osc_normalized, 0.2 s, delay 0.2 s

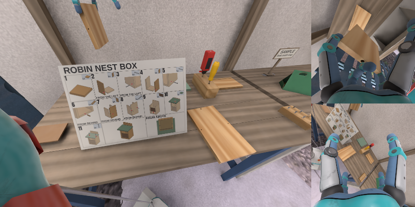R 398 -326 1435, 27 85 -46, 94 -34 -6, 126, tips 0 -73 123, 72 0 123, 0 72 123, -72 0 123. L 396 497 1249, -6 8 -99, 61 -78 -10, 67, tips 0 98 105, 63 0 123, 0 17 79, -64 0 124. Base. Head 35 42. Camera 144 48 1245, 61 43 -67, 57 -82 0

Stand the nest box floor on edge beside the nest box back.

[0.000, 0.000, 0.000, 0.000, 0.000, 0.000, -1.00, 0.000, 0.000, 0.000, 0.000, 0.000, 0.000, 0.000, 0.000, 0.000, 0.000, 0.000, 0.000, 0.017, -0.049, 0.023, 0.000, 0.000, -0.028, -0.07, 0.000, 0.000, 0.000, 0.000, 0.000, 0.000, 0.000, 0.000, 0.000, 0.000, 0.000, 0.000, 0.000, 0.000, 0.000, 0.000, 0.000]
